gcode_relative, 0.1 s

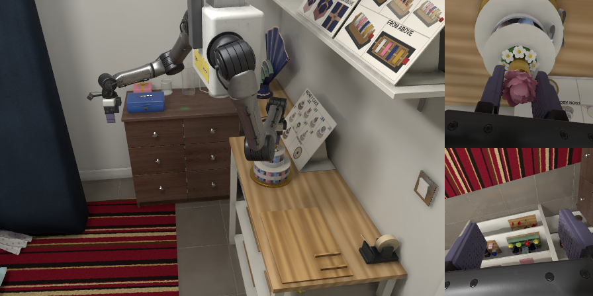R 432 -446 241, 0 0 -100, -24 -97 0, 94. L -266 -62 205, 0 0 -100, -29 -96 0, 36. Base. Camera 401 1258 1098, -25 -80 -54, -95 30 0

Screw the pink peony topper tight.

T2 G91 G1 X0.0 Y0.0 Z0.0 A0.1 B0.0 C-11.5 S28.4
